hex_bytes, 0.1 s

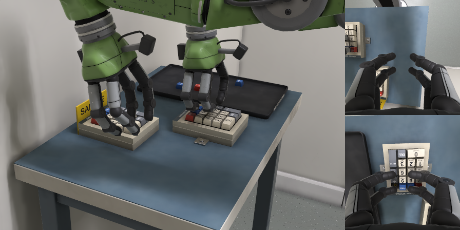R 83 409 865, 13 99 -6, -44 0 -90, 23, tips 18 -20 131, 18 19 130, -18 19 130, -18 -20 130. L -59 350 685, 32 95 -4, -42 11 -90, 30, tips 18 23 146, 18 -23 147, -18 -23 147, -18 23 147. Base. Camera 452, 1 44 90, 100 -2 0

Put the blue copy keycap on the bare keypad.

7B478B7BD800800800CFC800800800800800800800800800800800800800800800800800800C42800800800800800800800800800800800800800800800
